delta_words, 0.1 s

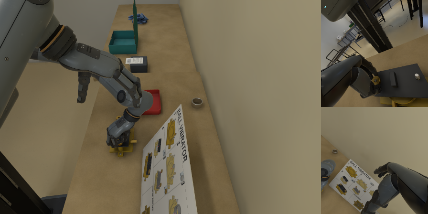R -116 304 369, 0 100 0, 99 0 12, 96, tips 17 -13 122, 29 106 123, 6 107 125, -18 107 121. L -175 713 568, -1 100 -1, 88 1 47, 23, tips 17 -25 124, 25 -66 125, 6 -65 124, -13 -40 67. Base. Camera 778, 0 68 74, 100 1 0

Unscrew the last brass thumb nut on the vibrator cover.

R right 0t500500500 L right 0 ccw 2 close 6t501492498i500501499m500501499r500500498
